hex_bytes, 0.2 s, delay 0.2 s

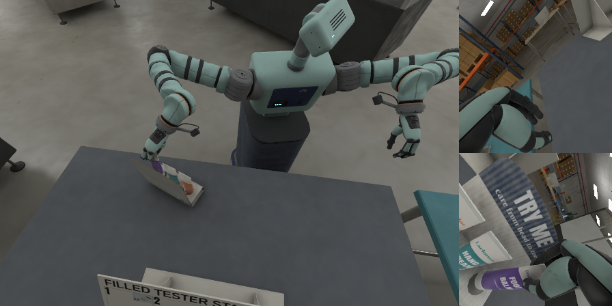R -236 574 388, -34 93 10, -56 -12 -82, 5, tips 14 32 103, 18 48 105, 4 50 104. L 525 512 379, 2 99 -14, -13 14 98, 21, tips 13 -22 104, 18 -56 106, 4 -56 105. Base. Camera 735, 2 82 57, 100 -3 0

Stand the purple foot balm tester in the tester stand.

7FC7C28287F38057CEFFF800800800800800800800800800800800800800800800BBF800800800800800800800800800800800800
